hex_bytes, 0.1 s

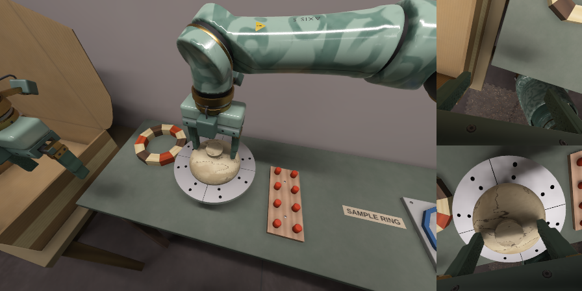R -9 290 243, 0 100 -1, 95 0 -31, 80. L -335 282 183, 0 100 0, 99 0 -15, 110. Base. Camera 430, 0 76 65, 100 0 0

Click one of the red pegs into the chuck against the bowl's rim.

8008017D7800800800465800800800800800800000800800800
